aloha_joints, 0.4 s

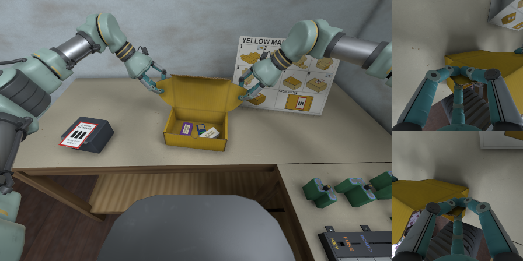R joints 103 42 -101 83 -81 73 -42, 600 -166 160, 15 51 -85, -52 -69 -51, 0, tips 0 -5 147, 6 5 146, -10 6 147. L joints 90 30 -78 61 -98 98 -65, 634 134 161, 2 -54 -84, 40 -77 50, 3, tips 0 14 143, 6 2 144, -8 -2 145. Torso joints 282. Base. Head 0 48. Camera 106 0 515, 66 0 -75, 0 -100 0
[1.579, 0.525, -1.369, 1.064, -1.717, 1.719, -1.141, 0.02, 0.000, 0.014, 0.143, 0.006, 0.002, 0.144, -0.008, -0.002, 0.145, 1.793, 0.735, -1.767, 1.440, -1.417, 1.281, -0.733, 0.00, 0.000, -0.005, 0.147, 0.006, 0.005, 0.146, -0.010, 0.006, 0.147, 0.282, 0.000, 0.000, 0.000, 0.001, 0.839]

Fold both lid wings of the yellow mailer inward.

[1.582, 0.531, -1.368, 1.072, -1.717, 1.720, -1.137, 0.03, 0.000, 0.008, 0.140, -0.010, 0.006, 0.134, 0.010, 0.006, 0.133, 1.794, 0.736, -1.767, 1.445, -1.418, 1.279, -0.729, 0.00, 0.000, 0.006, 0.141, -0.005, -0.003, 0.138, 0.004, -0.003, 0.138, 0.282, 0.000, 0.000, 0.000, -0.001, 0.838]
